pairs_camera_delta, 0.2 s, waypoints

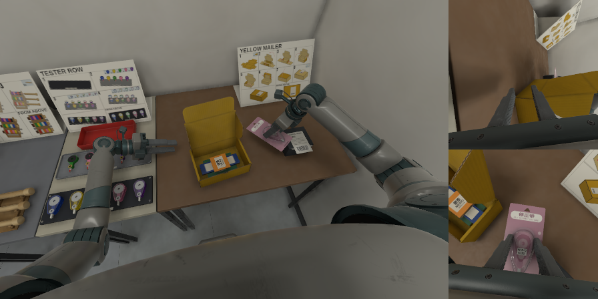R 205 -83 802, -25 30 92, 66 -65 39, 52. L -233 -15 820, 85 -4 52, 40 -60 -69, 40. Base. Head -12 58. Camera 763, 0 -53 -85

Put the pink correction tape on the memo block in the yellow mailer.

R: position x=-40 y=+85 z=-53 rotation rx=-0.2 ry=-11.3 rz=-17.9 grip=-4 | L: position x=+0 y=+0 z=+0 rotation rx=+0.0 ry=-0.2 rz=+0.2 | base forward=+0 left=+0 turn_left=+0.0
